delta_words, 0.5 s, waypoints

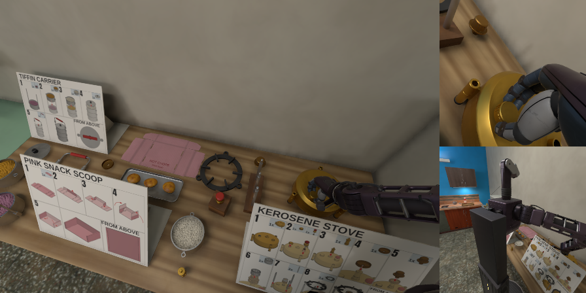R 323 654 306, 0 100 0, -7 0 100, 24, tips 13 21 105, 20 58 105, 5 57 106, -9 36 47, -18 35 42. Base. Camera 756, 0 78 62, 100 0 0

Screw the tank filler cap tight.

R down 1 away 1 ccw 47 open 11t500495500i500505500m500505500r500498506l500498505 B500500500
